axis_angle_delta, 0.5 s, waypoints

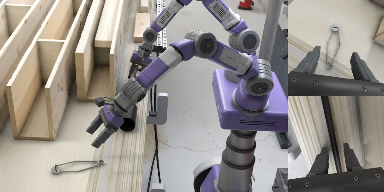R 531 -128 24, 31 17 -94, 95 -4 31, 36. L 649 478 122, 61 22 -76, 35 -94 1, 72. Camera 469 1730 1085, 1 -85 -53, -100 -3 3

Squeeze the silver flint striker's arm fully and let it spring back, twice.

right position: -2.0 -0.9 4.6; rotation: -0.20 0.98 -0.01 0.1
left position: 0.0 0.0 0.0
